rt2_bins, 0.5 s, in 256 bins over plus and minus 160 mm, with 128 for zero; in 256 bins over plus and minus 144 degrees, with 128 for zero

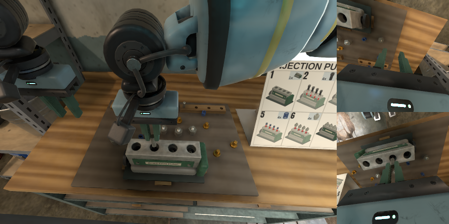R 373 53 188, 0 0 -100, -1 100 0, 11. L 417 270 209, 0 0 -100, -1 100 0, 33. Base. Head 3 48. Camera 195 5 472, 67 4 -74, 6 -100 0

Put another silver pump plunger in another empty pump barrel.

0 127 128 120 128 128 128 255 128 128 128 128 128 128 179 128 128 128 128 128
